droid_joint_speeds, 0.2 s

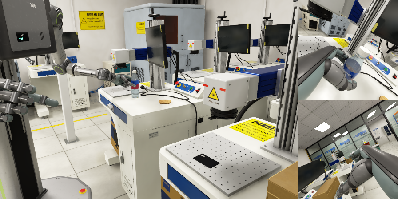R joints -12 46 124 -35 -41 137, 575 -521 1107, 95 22 -24, 31 -85 43, 114, tips 18 -13 147, 25 124 148, 5 125 149, -15 125 145, -33 123 122. L joints -25 36 111 -32 -56 153, 415 648 864, 85 15 -50, 17 -98 0, 67, tips 18 -11 148, 28 -96 149, 7 -97 149, -12 -48 78, -26 -46 71. Torso joints 824. Camera 907 -909 1236, -23 93 -29, 97 23 -3

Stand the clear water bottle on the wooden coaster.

[0.00, 0.00, 0.00, 0.00, 0.00, 0.00, 0.00, 0.000, 0.000, 0.000, 0.000, 0.000, 0.000, 0.000, 0.000, 0.000, 0.000, 0.000, 0.000, 0.000, 0.000, 0.000, 0.00, 0.00, 0.00, 0.00, 0.00, 0.00, 0.48, 0.000, -0.013, 0.000, 0.000, 0.017, 0.000, 0.000, 0.016, 0.000, 0.000, 0.000, 0.000, 0.000, 0.000, 0.000, 0.000]
